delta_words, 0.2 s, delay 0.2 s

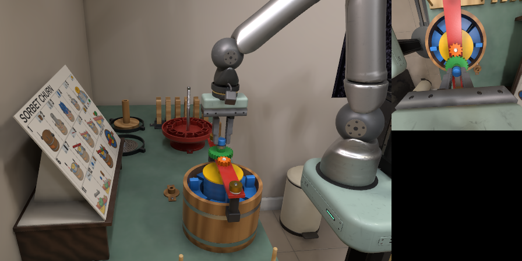R 81 381 787, 0 100 0, -99 0 -14, 21. Base. Camera 632, 1 41 91, 100 -3 0

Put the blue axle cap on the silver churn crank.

R down 2 open 21 B500500500
